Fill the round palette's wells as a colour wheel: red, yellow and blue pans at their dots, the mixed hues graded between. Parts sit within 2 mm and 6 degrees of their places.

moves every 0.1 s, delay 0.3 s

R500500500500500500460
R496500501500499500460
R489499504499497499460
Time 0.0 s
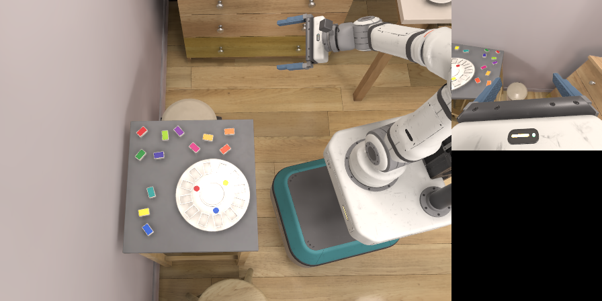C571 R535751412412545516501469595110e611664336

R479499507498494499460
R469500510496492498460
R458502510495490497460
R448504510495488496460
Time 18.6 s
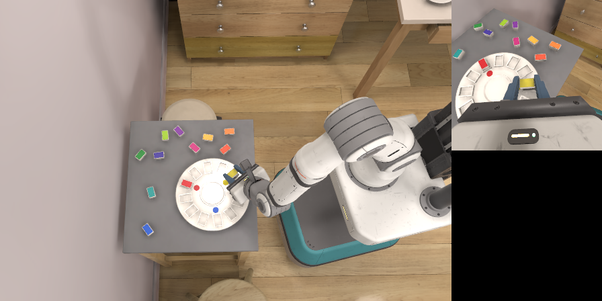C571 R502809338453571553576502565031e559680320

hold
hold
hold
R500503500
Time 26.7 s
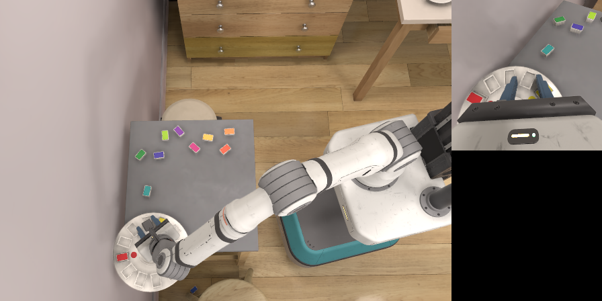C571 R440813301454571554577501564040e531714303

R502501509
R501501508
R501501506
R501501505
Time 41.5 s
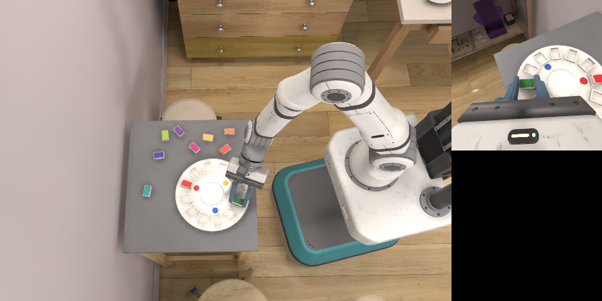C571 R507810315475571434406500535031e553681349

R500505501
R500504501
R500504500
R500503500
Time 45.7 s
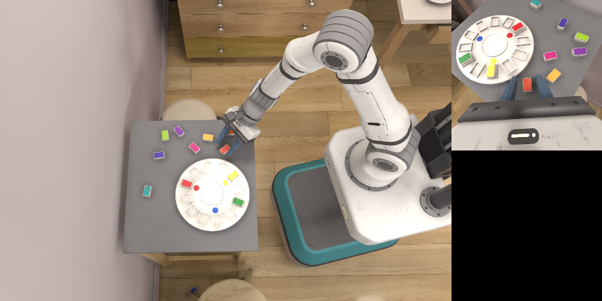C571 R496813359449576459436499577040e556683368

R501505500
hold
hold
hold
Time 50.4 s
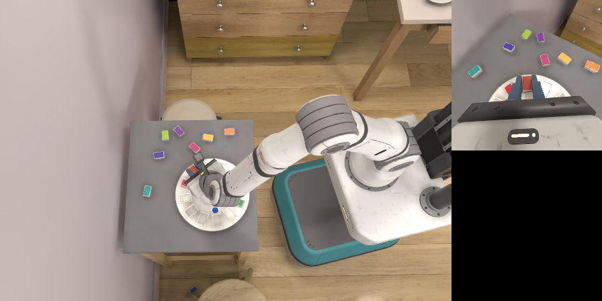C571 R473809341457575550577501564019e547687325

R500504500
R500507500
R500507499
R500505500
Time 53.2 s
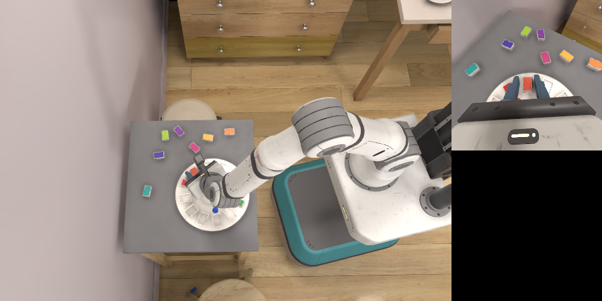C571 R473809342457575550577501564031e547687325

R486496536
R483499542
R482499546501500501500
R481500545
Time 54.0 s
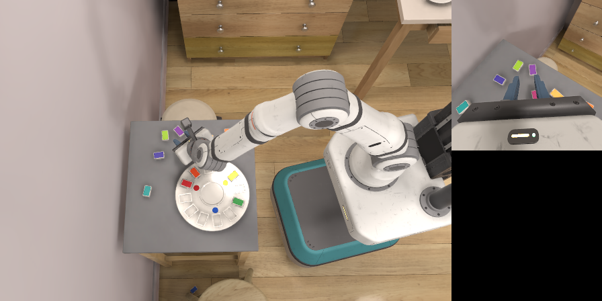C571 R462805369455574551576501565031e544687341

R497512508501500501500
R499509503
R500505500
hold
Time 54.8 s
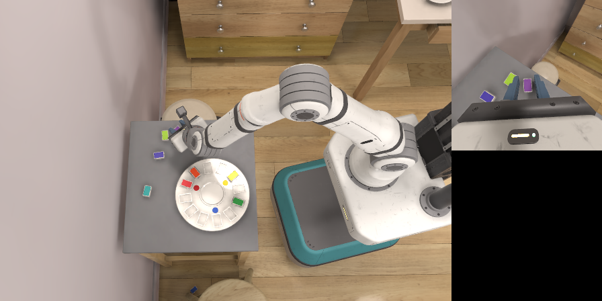C571 R459811377454573551575501566031e539692345

R500511500
R500509500
R500507500
R500505500
hold
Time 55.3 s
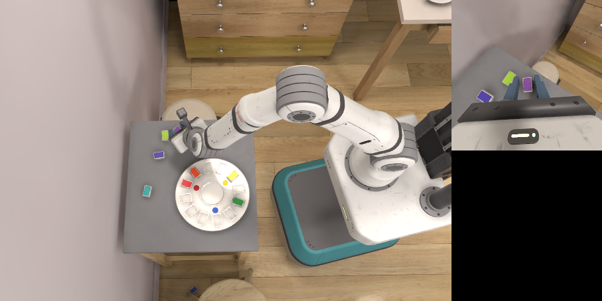C571 R459814377454573551575501566031e537694345

hold
hold
R500500500500500500483
hold
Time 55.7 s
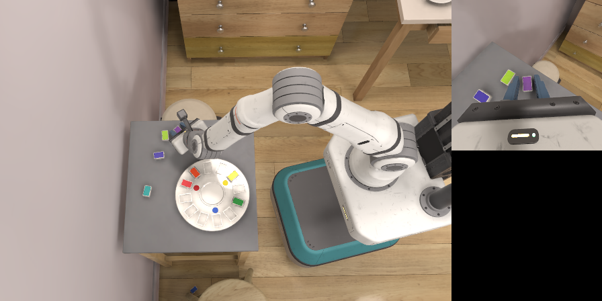C571 R459816377454573551575501566031e536695345

hold
hold
hold
hold
hold
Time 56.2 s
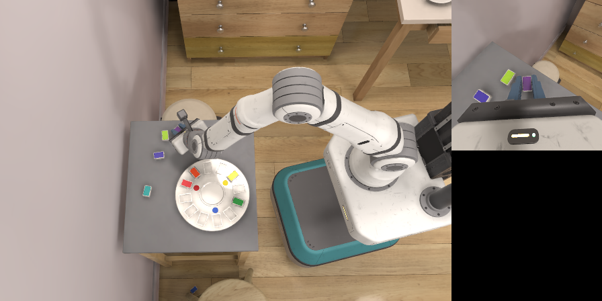C571 R459816377454573551575501566019e536695345

hold
R500494500499499498500
R500488499498497497500
R500480498497494496500
R500478495497491496500
R500479489496487495500
R502483482496485495500
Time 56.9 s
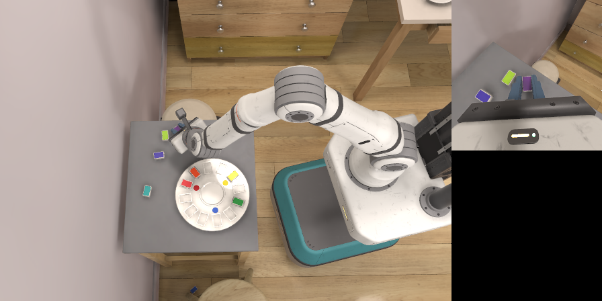C571 R459813377455575549574500568019e539692346

R504487476497483495500
R505490472497482495500
R505494469497481496500
R504497469497480497500
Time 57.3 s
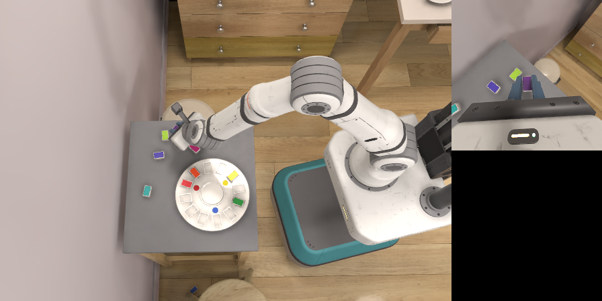C571 R460805372452580537560499580019e546686346

R505500469497480497500
R505500469498480498500
R506500469498480499500
R506501468498480499500
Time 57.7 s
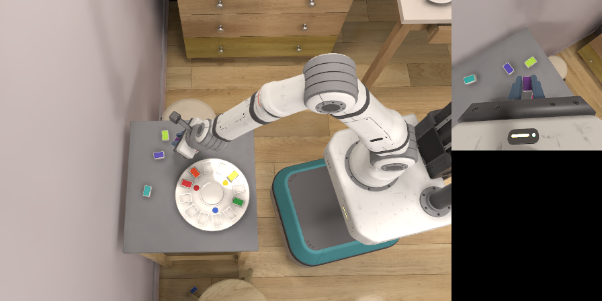C571 R461803360449583521537499593019e550683345

R505500469497481500500
R506500469497481500500
R506500469498480501500
R506500469498480502500
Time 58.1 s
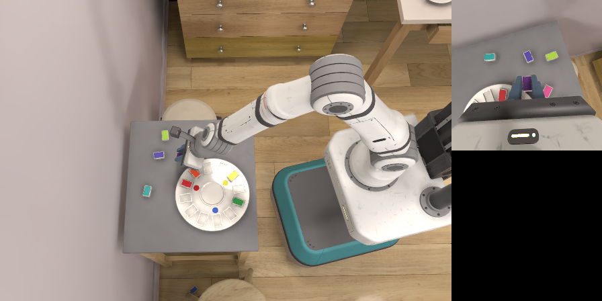C571 R463803347447584505510501599019e552681343

R506500469498480503500
R506499469497481503500
R507499469498481504500
R507500469498481505500
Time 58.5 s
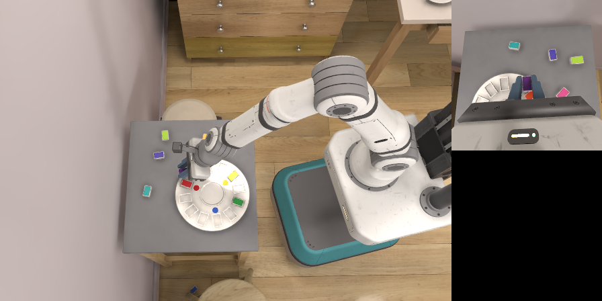C571 R466803334446583488483504599019e553681342

R507500469498481506500
R506500470498482507500
R506502473498484507500
R505506477499486507500
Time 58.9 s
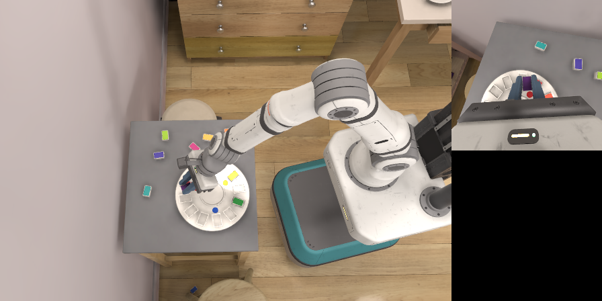C571 R468803322447580472458504591019e553681340

R504511483499489505500
R503514488499493503500
R502512494
R501509498500499500500
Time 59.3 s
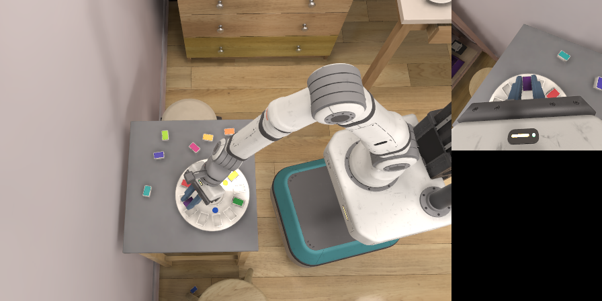C571 R470805312447574459439500579019e550683338

R500505500
hold
hold
R501500500
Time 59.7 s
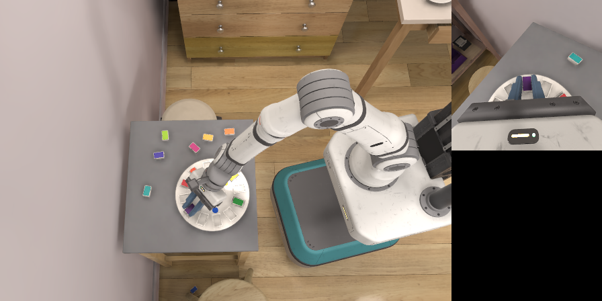C571 R471809309448573456436500577019e546686338

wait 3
R500503500
R500506500
R500507500
R500505500
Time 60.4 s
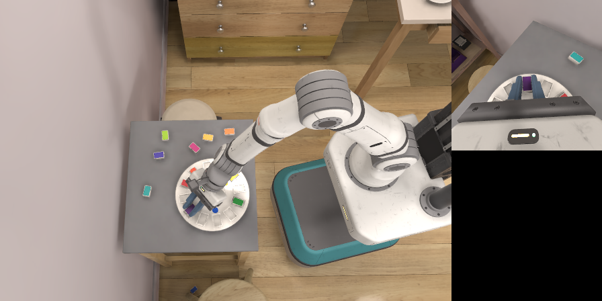C571 R471810309448573456436500577019e546686338

R500504500
R500504500
R500503500
R500502500
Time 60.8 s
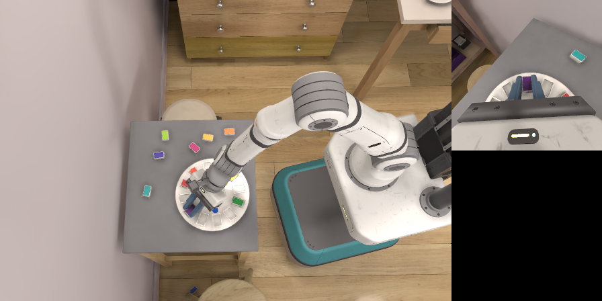C571 R471812309448573456436500577019e544687338

hold
hold
R500501500500500500521
hold
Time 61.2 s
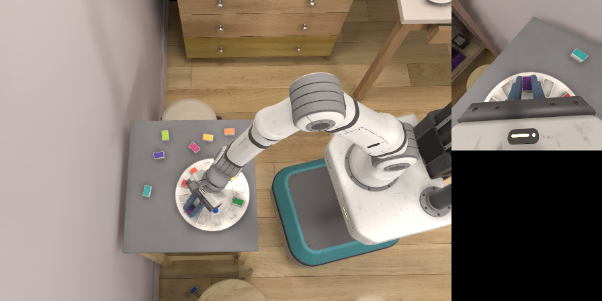C571 R471813309448573456436500577019e544688338

hold
R500500500
hold
hold
hold
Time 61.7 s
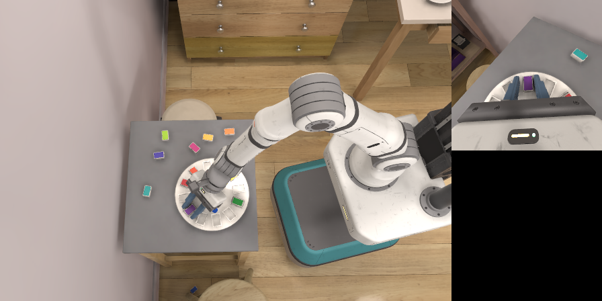C571 R471813309448573456436500577039e543688338

hold
R500494500500501498500
R499488500500503496500
R497481501500506494500
R494478503501509493500
R489483506502512493500
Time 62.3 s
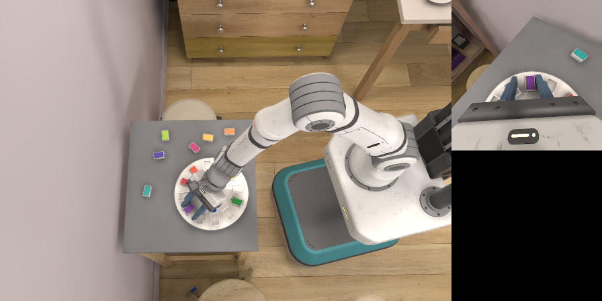C571 R471812309448574457436501577040e545687337

R483489508503515494500
R476496511503517496500
R472498513503518498500
R471500514502518499500
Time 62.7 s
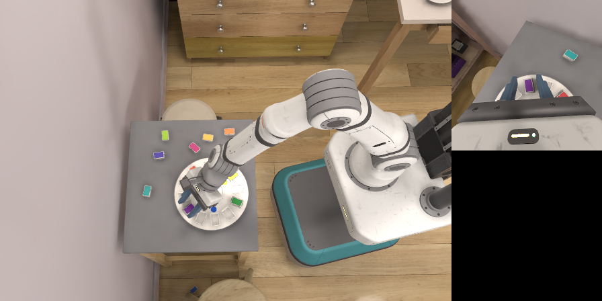C571 R468805311450579465448505585040e550683336

R470500515502519500500
R470500515502519501500
R471500515502518502500
R471499514501518503500
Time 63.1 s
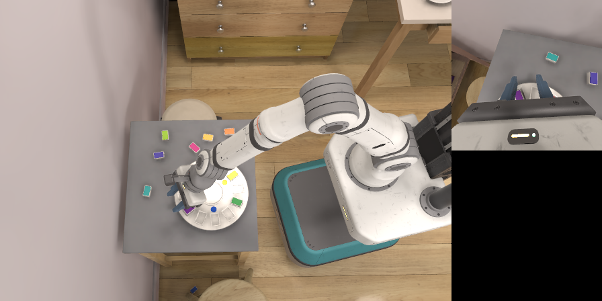C571 R457805316446582480470503595040e547686334

R471499514501518504500
R474502512501517504500
R478506511501515503500
R483510508501512502500
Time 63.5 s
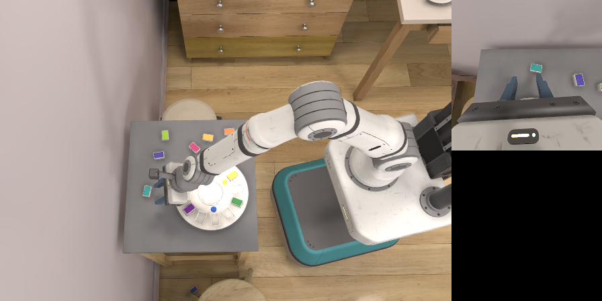C571 R445805322440580496495501600040e542690333

R489513506501508501500
R494512503500504501500
R498508501
R500504500
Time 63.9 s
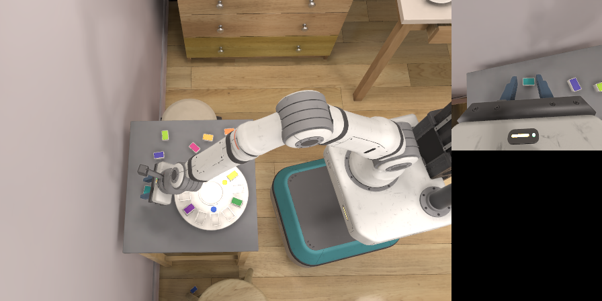C571 R437808326438578509514500599040e536696331

R501503500
hold
hold
R500499500
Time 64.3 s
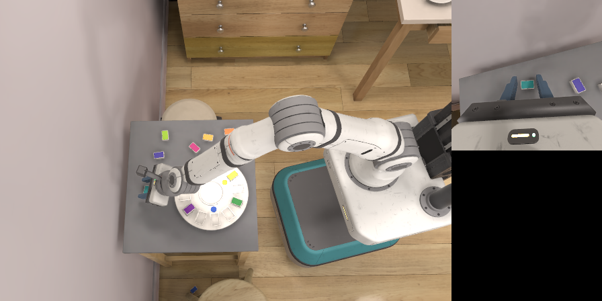C571 R436811327438578510517501599040e535697330

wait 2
R500504500
R500508500
R500511500
R500510500
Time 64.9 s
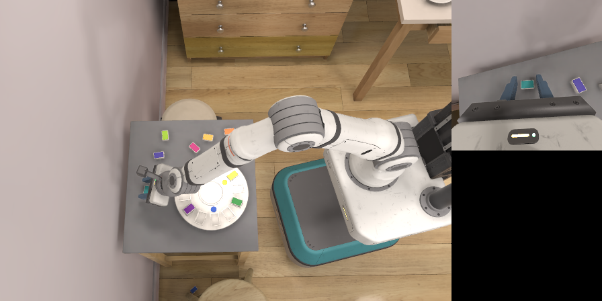C571 R436811327438578510516501599040e534698330

R500508500
R500505500
R500501500501500500500
hold
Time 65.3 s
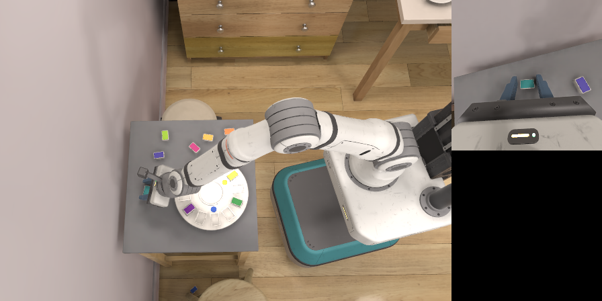C571 R436815327438578510516501599040e532700330

hold
R500500500
hold
hold
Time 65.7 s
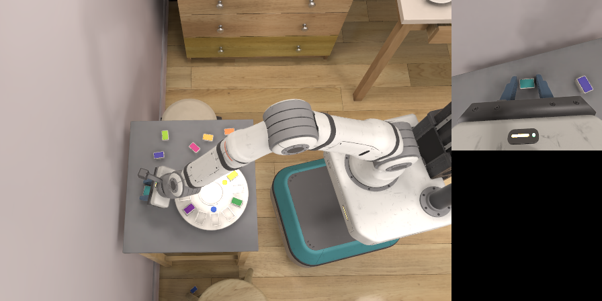C571 R436816327438578510516500599040e532700330

R500500500500500500487
hold
hold
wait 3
R501499500500500500495
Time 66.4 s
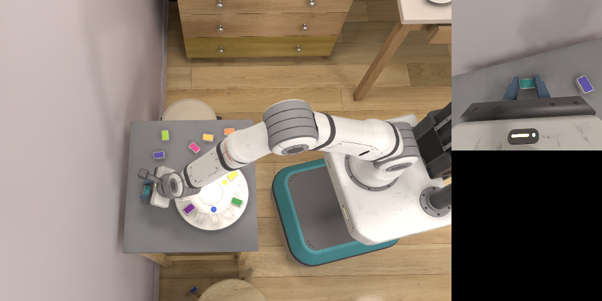C571 R436816327438578510516500599032e532701330

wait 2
R500500500
hold
R500499500
R500494500499498500500
R500487500499495500500
R504481499499492499500
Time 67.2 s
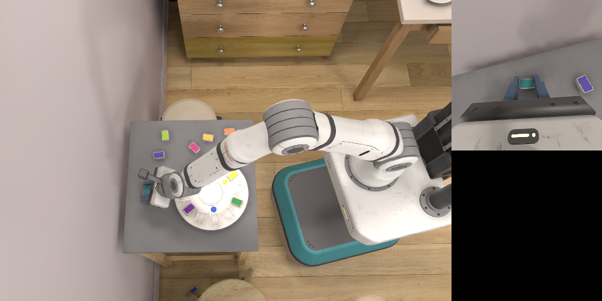C571 R436816327438578510516500599031e532700330

R509478497499489498500
R519479493499486497500
R530482490499483497500
R543486487499482496500
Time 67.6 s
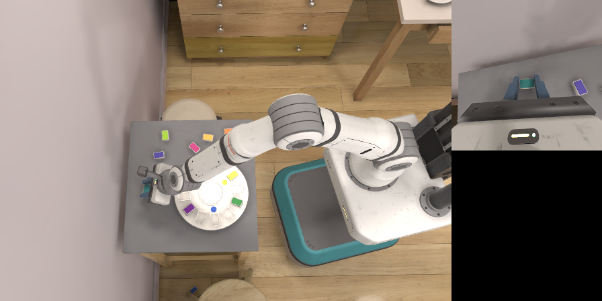C571 R438810326438579503507501600031e536696332

R551489485499481495500
R555495484498481495500
R556499484497481495500
R556501484497481496500
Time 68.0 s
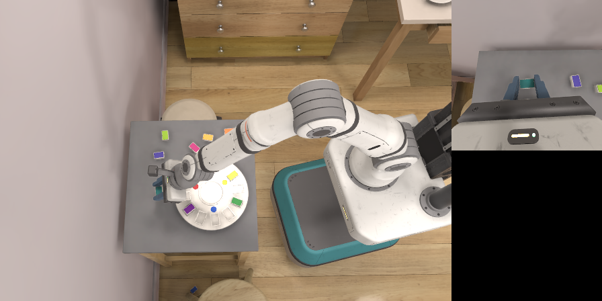C571 R452803321443582488483502598031e547686335

R556501484497481498500
R556501483497481502500
R555501484497482504500
R550504485498485507500
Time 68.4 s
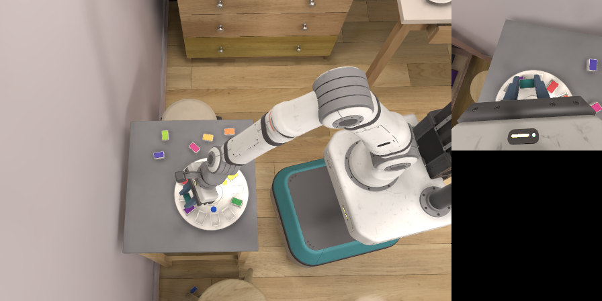C571 R474803314452583472458506590031e556679337

R543508488500488507500
R532513492502492506500
R521515495503495504500
R511513497502497502500
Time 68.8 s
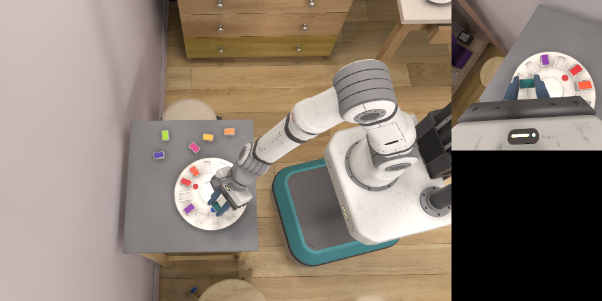C571 R494804308453579460440504580031e563675337

R504510498
R501505500
R500503500
hold
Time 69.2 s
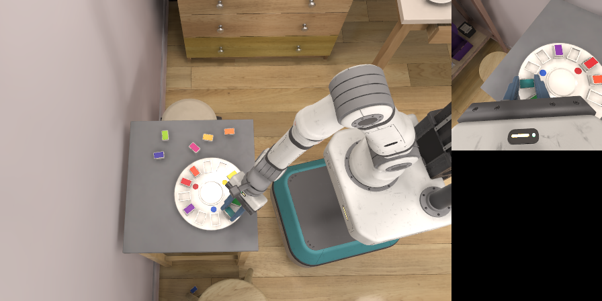C571 R500809307452578460436499576031e560677335

hold
hold
R498500500500502500500
R497501500500503500500
R498503500
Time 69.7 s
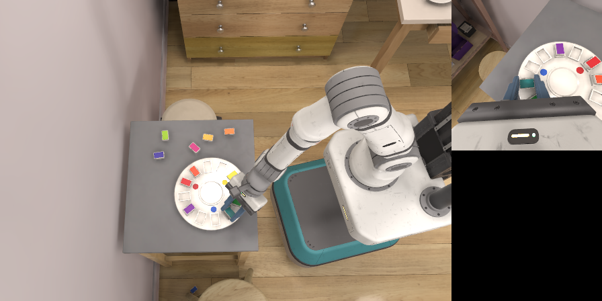C571 R500810306452578460436500576031e559677335

R499505500
R500506500
R500505500
R500504500
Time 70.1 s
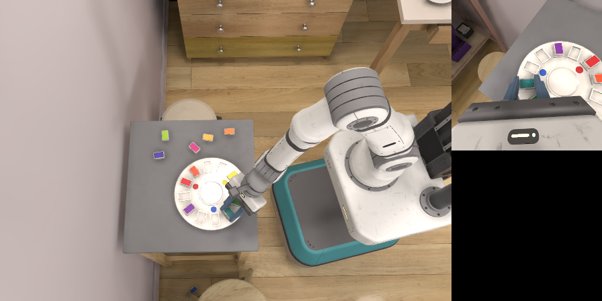C571 R499811307451578461438500578031e558678334

R500504500
hold
R500504500
hold
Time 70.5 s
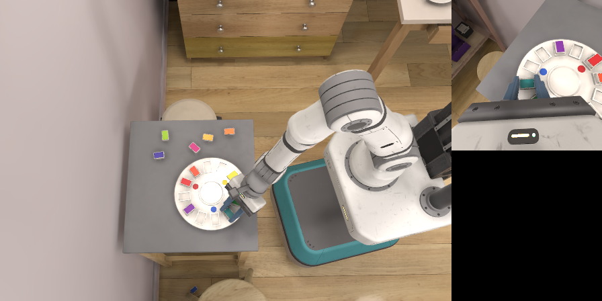C571 R499813306451578461437500578031e556679334

hold
R500501500
R500497500
R500494500
R500492499
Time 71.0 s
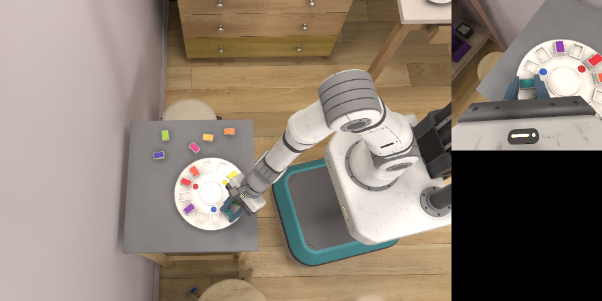C571 R499813306451577461438500578031e556679334

R500494500
R500497500
hold
hold
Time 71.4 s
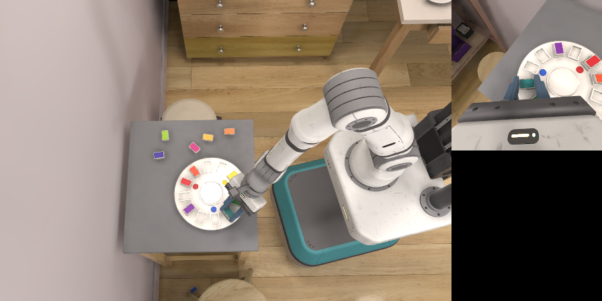C571 R499810306451578461438500578031e559678334

R499500500501500500500
R498501501501501499500
R498503501
R500505501
R500506500
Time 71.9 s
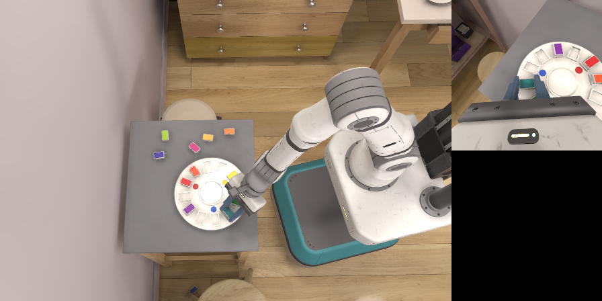C571 R499810307451578462438499578031e559677334

R500505500
R500504500
R501504500
R501503500
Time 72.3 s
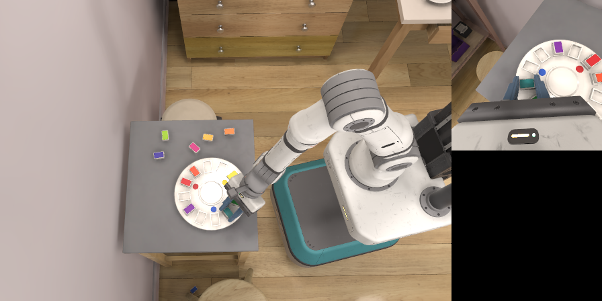C571 R498812307451579462438499579031e557679334

R500502500
hold
R500500500
hold
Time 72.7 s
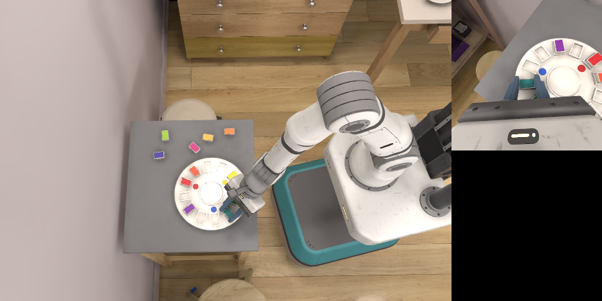C571 R498814307451579462438499579031e556679333

hold
hold
hold
R500501500
hold
R500500500
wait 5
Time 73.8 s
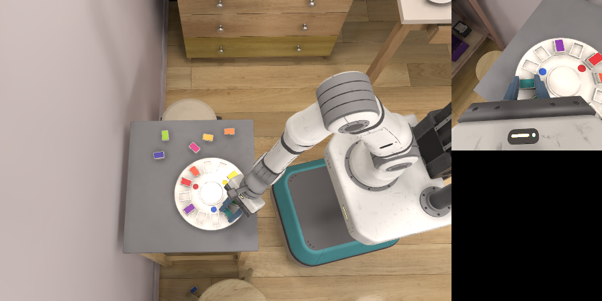C571 R498814307451579462438499579031e556680333

R500500500500500500510
R500500500500500500509
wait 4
R500494500500502500500
R500487501500504501500
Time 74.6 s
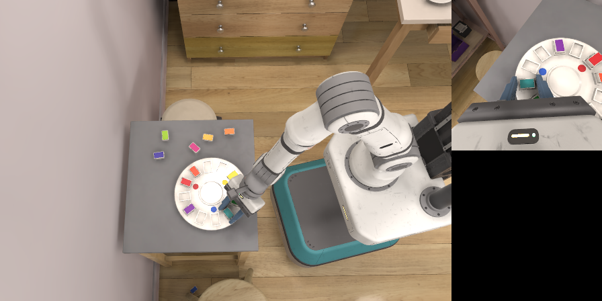C571 R498814307451579462438499579040e556680333

R497480503500506501500
R492478507499507502500
R482481515499509502500
R473487523499510502500
R463493532499510502500
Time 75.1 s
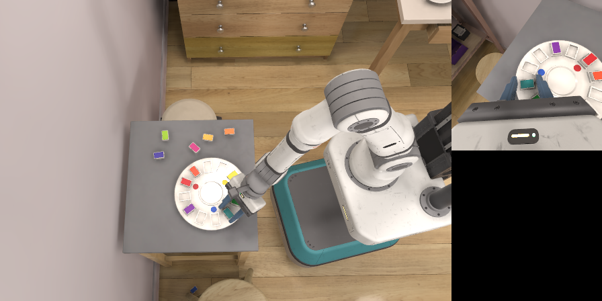C571 R498808307448578465443499582040e562676334

R457498537499510502500
R454500541499510502500
R453500541500510502500
R453500541500510502500
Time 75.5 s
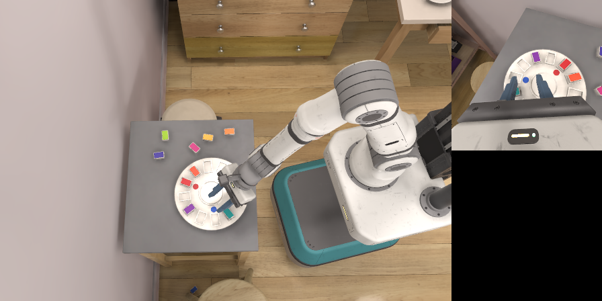C571 R486803318442576471454499589040e560676339

R453500540500510502500
R452500540499510502500
R453500540499510502500
R458504537499509502500
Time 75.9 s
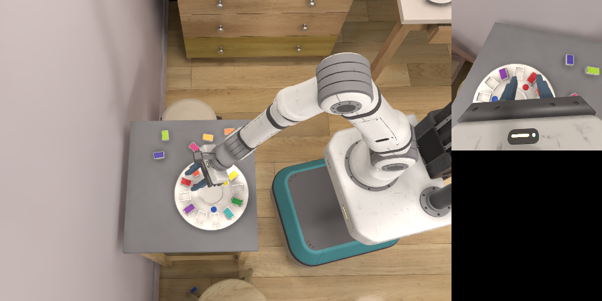C571 R468804334437574479467499594040e552682345

R465508531500509502500
R475512522500507502500
R483514515500505501500
R491512508
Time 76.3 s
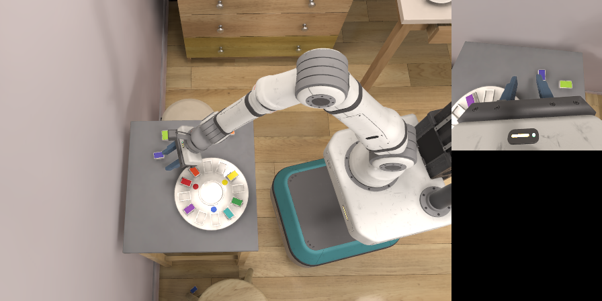C571 R450805350433573486479500598040e543689351

R496508503
R500504500
R501502500
hold
